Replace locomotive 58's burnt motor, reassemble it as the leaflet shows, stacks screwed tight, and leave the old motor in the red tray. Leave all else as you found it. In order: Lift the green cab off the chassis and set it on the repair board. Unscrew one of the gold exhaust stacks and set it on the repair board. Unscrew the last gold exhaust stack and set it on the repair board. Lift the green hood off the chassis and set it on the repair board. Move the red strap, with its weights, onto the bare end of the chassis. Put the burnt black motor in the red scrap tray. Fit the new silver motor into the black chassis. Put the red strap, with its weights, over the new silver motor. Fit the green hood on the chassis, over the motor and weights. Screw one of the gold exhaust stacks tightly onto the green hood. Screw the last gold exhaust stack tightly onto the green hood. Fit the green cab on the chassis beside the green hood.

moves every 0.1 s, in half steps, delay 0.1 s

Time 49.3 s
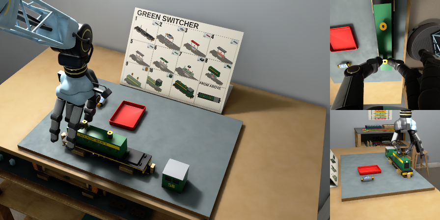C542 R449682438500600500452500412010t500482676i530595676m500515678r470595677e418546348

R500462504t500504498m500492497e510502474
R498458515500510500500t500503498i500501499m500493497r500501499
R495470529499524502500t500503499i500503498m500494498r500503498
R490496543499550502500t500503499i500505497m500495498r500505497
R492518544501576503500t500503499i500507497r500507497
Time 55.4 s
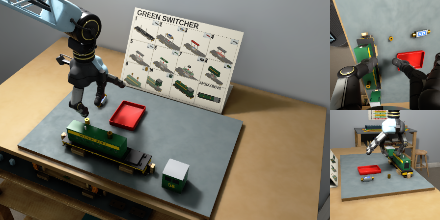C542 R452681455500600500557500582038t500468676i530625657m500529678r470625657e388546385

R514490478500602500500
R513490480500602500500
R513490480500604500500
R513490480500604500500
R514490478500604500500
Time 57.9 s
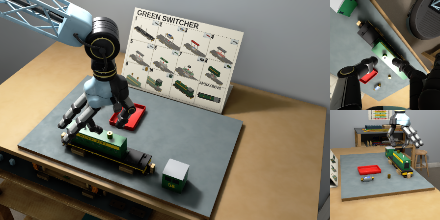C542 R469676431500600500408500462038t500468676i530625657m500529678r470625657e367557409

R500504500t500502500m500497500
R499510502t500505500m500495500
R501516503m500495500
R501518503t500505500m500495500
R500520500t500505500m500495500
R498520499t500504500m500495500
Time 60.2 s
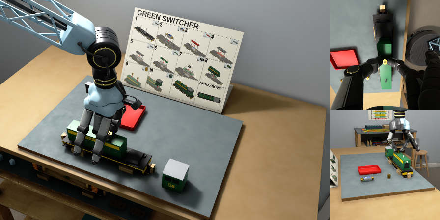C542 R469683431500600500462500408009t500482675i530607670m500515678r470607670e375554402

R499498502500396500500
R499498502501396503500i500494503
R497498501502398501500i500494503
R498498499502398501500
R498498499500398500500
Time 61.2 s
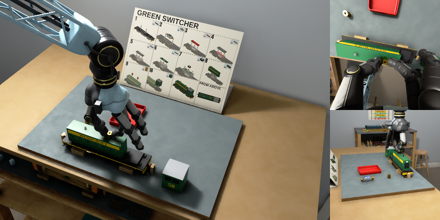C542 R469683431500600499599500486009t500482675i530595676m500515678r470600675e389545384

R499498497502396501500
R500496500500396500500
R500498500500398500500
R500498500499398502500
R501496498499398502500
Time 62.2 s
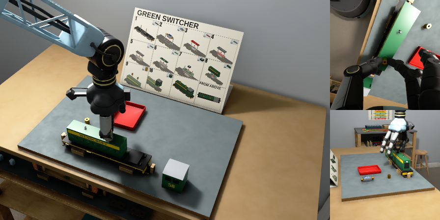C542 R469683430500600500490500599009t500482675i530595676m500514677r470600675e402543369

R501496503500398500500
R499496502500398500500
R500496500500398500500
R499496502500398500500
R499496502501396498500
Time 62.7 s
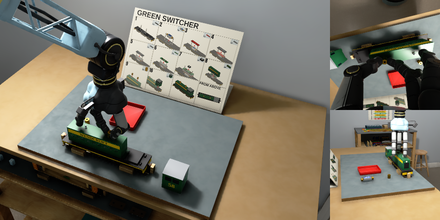C542 R469683430500600500411500546009t500482675i530595676m500514678r470600675e410544360

R499496502501396498500t500518492m500473487
R499494502501398498500
R498494503500398500500
R498494503500398500500
R498496503500398500500
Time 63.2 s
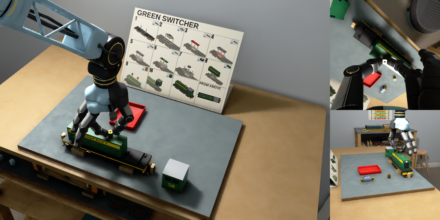C542 R469683430500600500406500466009t500482675i530595676m500514678r470600675e415546354

R496494503501420498500
R496494503501458498500
R496496503500488500500
hold
hold
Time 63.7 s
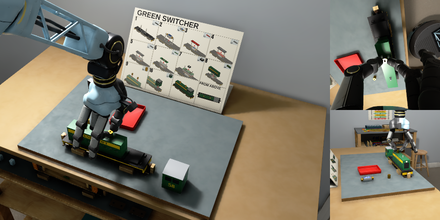C542 R469683431500600500438500422008t500483675i530595676m500515678r470600675e420548349

R500500500500500500500
hold
hold
hold
R497498501500502500500t500513494m500476488
R497496501500506500500t500506498m500489496e505502491
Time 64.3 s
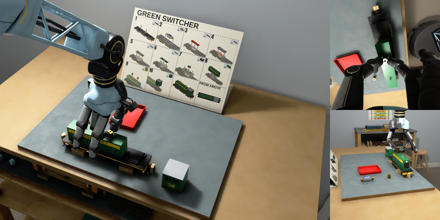C542 R469683431500600500438500421008t500483674i530595676m500515678r470600675e420548349

R497496501502512501500t500499500m500500501e510504487
R499498502502522501500m500501500
R499498502500552500500t500499500e491496509
R499500502500582500500t500499500m500499499
R500500500499600502500t500497500m500500499
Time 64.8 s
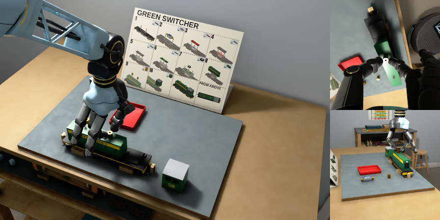C542 R469683431500600500425500434013t500482675i530595676m500519680r470600675e420548348

R499500497501604503500t500494500i500507497m500505498r500506497
R500500500500604500500t500493501i500517491m500505499r500514491
R501500498500602500500i500522486r500514491
R498500499500602500500t500497501i500519487r500511492
R501500498500602500500i500512491r500512491
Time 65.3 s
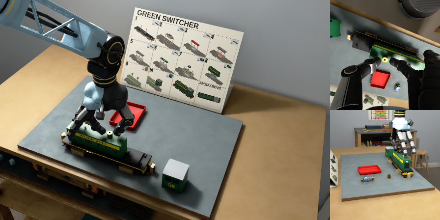C542 R469683431500600500404500527023t500476675i530612667m500523678r470612667e411545357

R499500497500602500500i500509493r500511491
R499502497499600502500
R499502497499600502500i500503497
R500500500500598500500i500501499r500503497
R500500500500598500500i500501499
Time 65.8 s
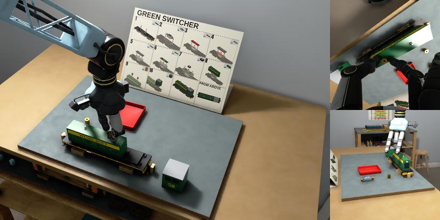C542 R469683430500600500453500588024t500475676i530624658m500523678r470622659e406544364

R498500499500598500500i500504496
R501500498500598500500i500504497
R498500499500598500500
R500500500500598500500i500502498
R500500500500598500500e482500524
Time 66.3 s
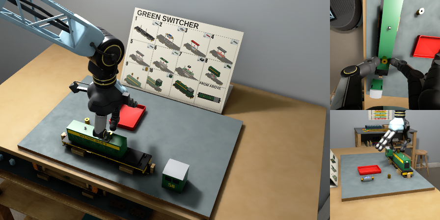C542 R469683430500600500545500589024t500475676i530624657m500523678r470622659e398543372

R500500500500598500500
R499500497500598500500
R498500499500598500500
R500500500500598500500
R500500500500598500500
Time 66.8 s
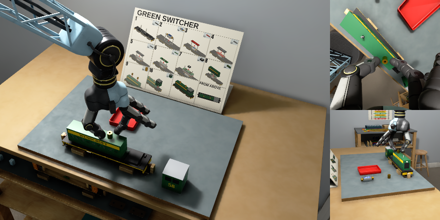C542 R469683430500600500595500531024t500475676i530625656m500523678r470622659e394544378

R500500500500600500500
R499500502500602500500
R500500500500602500500
R502500501500602500500
R500500500498602499500
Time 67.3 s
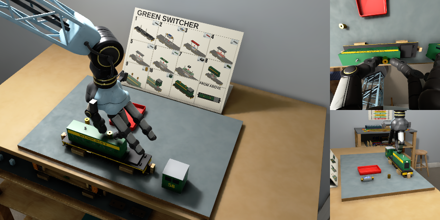C542 R469683431500600500584501445024t500475676i530625656m500523678r470622659e387546386

R499500502498602499500
R499500502501602498500
R500500500501602498500e476516530
R501500498500604500500
R500500500500604500500
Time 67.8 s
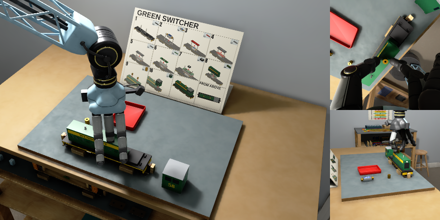C542 R469683431500600501509501400024t500475676i530625656m500523678r470622659e380549395

R500502500498600499500
R500502500498596499500
R500500500498592499500e470530545
R500500500500592500500
R500500500501594498500
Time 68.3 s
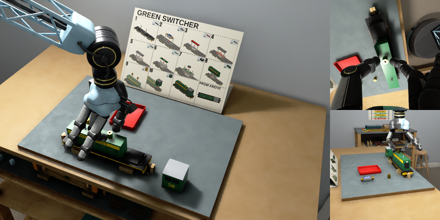C542 R469682431500600500424500436024t500475676i530625656m500523678r470622659e372557407

R501500498500574500500
R500500500500538500500
hold
hold
hold
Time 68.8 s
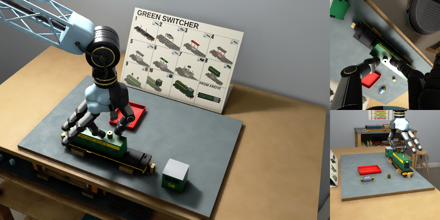C542 R469682431500600501404500473024t500475676i530625656m500523678r470622659e369560410

R499500497500496500500t500502500m500498500r500503497e494508510
Rt500505500m500496500e490512513
R498502499m500495500
Rt500505500m500495500r500503497
Rt500505500m500495500
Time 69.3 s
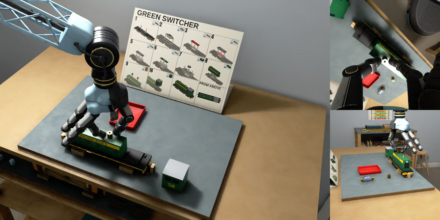C542 R469683431500600501404500471017t500479676i530625656m500519678r470622660e368561412

Rt500505500m500495500
Rt500499500m500499500
R500500500500494500500t500502499i500498501m500496498r500503497
R500500500500460500500t500505498i500494505m500492497r500500499
R500500500500422500500t500508497i500493506m500489495r500495504
R500498500500402500500i500492506r500493505
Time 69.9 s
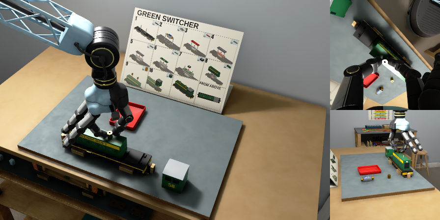C542 R469683431500600500408500462012t500481676i530623658m500516678r470620661e369560411

R500498500499400502500i500492506m500489496r500494505
R499498502499400502500t500507497i500492506r500496503
R500498500500400500500i500492505r500499501
R500498500500400500500i500492505r500498501
R500498500502400501500i500492505
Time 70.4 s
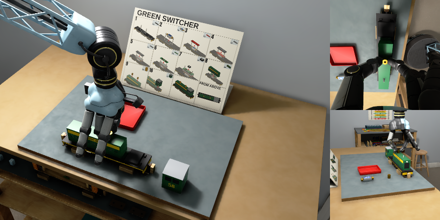C542 R469683431500600500470500405010t500482675i530611667m500516678r470610669e375553402

R500498500502400501500i500492505
R498496499502400501500t500507498i500492505r500497502
R498498499500400500500i500491504r500495503
R500498500500400500500
R498498499500400500500
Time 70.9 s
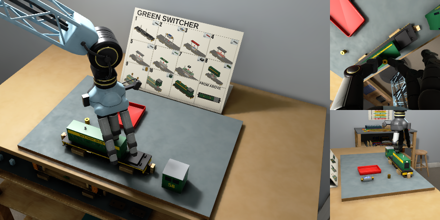C542 R469683431500600500555500417010t500482675i530599674m500516678r470606671e382548392

R498498499500400500500
R498498499499400502500i500499501r500498501
R500498500499400502500
R500498500500400500500
R498496499502400501500
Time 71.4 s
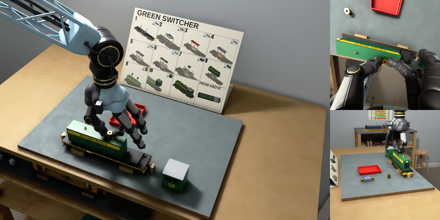C542 R469683431500600499600500490010t500482676i530595676m500516678r470602673e389545384

R498498499500400500500r500498501
R500498500500400500500
R500498500500400500500
R500498500499400502500
R500498500499400502500
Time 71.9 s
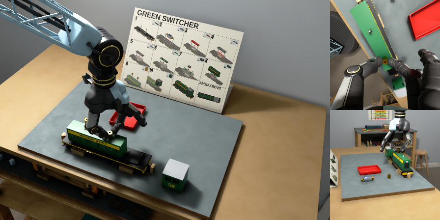C542 R469683430500600500564500577010t500482676i530594676m500516678r470600674e396544374

R500496500500400500500
R500496500500400500500
R499496502500400500500
R499498502500400500500
R499496502500400500500
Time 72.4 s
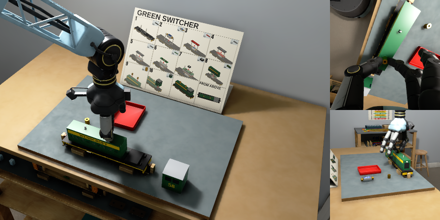C542 R469683430500600500490500599010t500482676i530594676m500516678r470600674e401543369

R499496502500400500500
R499496502500400500500
R499496502500400500500
R499496502500400500500
R499496502500400500500
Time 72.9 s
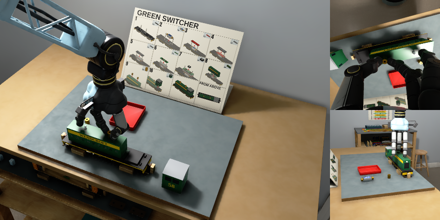C542 R469683430500600500416500555010t500481676i530594676m500515678r470600674e408544362

R499496502500400500500
R498496503500400500500
R498496503501400498500
R498496503501400498500
R499496502500400500500
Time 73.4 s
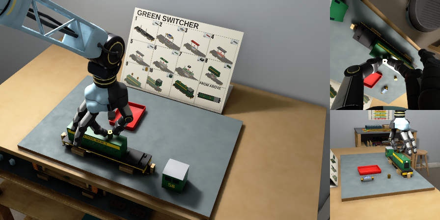C542 R469683430500600500405500470010t500481676i530594676m500515678r470600674e414546354

R499496502500408500500
R499496502502440501500
hold
R498498503500496500500
hold
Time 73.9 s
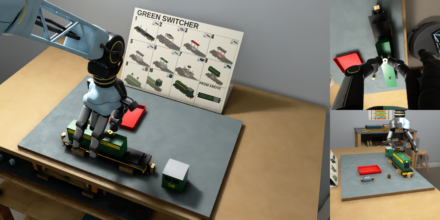C542 R469683430500600500440500420010t500482676i530594676m500516678r470600674e420548349

hold
R500500500500500500500
hold
hold
hold
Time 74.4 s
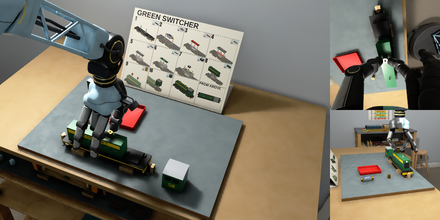C542 R469683431500600500441500419010t500483676i530594676m500516678r470600674e420548349

R500500500500500500500
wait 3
R499498502500502500500t500504498m500492497r500499500
R497498501500506500500t500501499m500497499e507502492
R497498501500512500500t500499500m500501500r500501500e509504489
R500498500502522501500r500501500
R499498502502550501500t500498500
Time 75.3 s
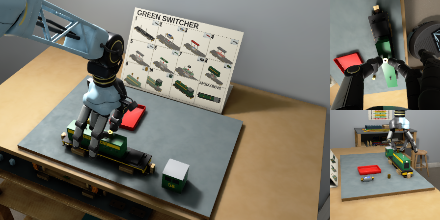C542 R469683430500600500438500422012t500482675i530594676m500518679r470600674e421549348

R499500502500580500500m500500499
R497500501500598500500t500496500m500502499
R500500500500602500500t500494500i500511494m500505499r500509494
R501500498499602502500i500517491r500516489e476490526
R499502497499600502500i500520488m500503500r500518488
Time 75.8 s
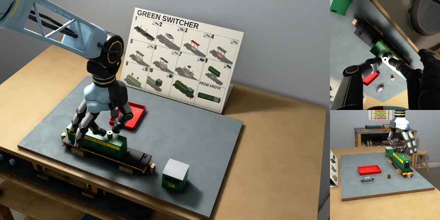C542 R469683431500600500403500477018t500479675i530596676m500520678r470601674e415546353

R501502498500600500500i500516489r500515489
R499500497500600500500i500514489r500510492
R498498499500600500500i500510492r500505495
R501500498500600500500r500505496
R500500500500600500500i500503497r500503497
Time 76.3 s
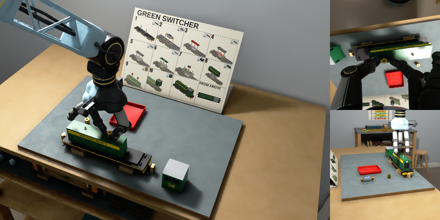C542 R469683431500600500421500561024t500475675i530621660m500523678r470620661e409544360

R498500499500600500500i500502499
R499500497500600500500r500505496
R501500498500600500500r500505496
R500500500500600500500
R500500500500600500500r500504496
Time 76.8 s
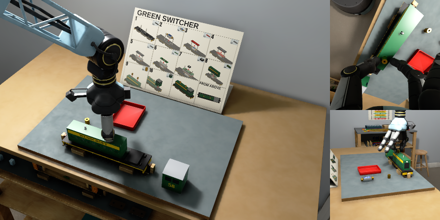C542 R469683430500600500498500600025t500475675i530625657m500523678r470621660e402543368

R498500499500600500500r500502498
R500500500500602500500r500501499
R500500500500602500500e480504523
R500500500500600500500
R501500498500600500500
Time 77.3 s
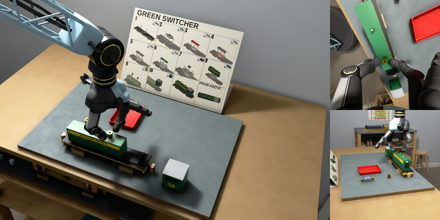C542 R469683431500600500577500564025t500475675i530624658m500523678r470625657e396544375

R500500500500600500500
R499502502500600500500
R500500500500600500500
R500500500501600498500
R500500500501600498500
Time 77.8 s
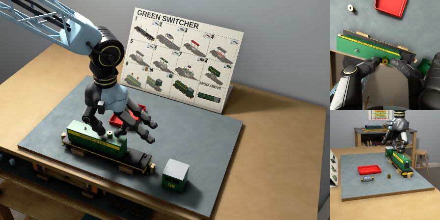C542 R469683431499600500596501472025t500475675i530624658m500523678r470625657e389545384

R500500500500600500500
R500500500500600500500
R500500500498600499500
R500500500498600499500
R499500502500600500500
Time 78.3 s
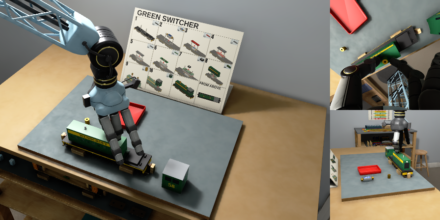C542 R469682431500600500546500411025t500475675i530624658m500523678r470625657e383548391

R500502500500600500500
R500500500500600500500
R500500500498600499500e476518535
R500500500498600499500
R501500498499596497500e467530546
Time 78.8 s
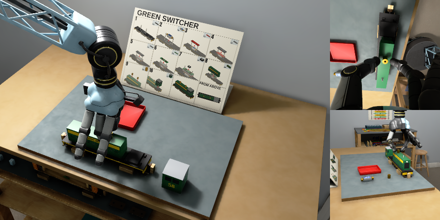C542 R469682431499600500461500408025t500475675i530624658m500523678r470625657e376552400

R500502500501592498500
R499502502500576500500
R501500498500544500500
hold
hold
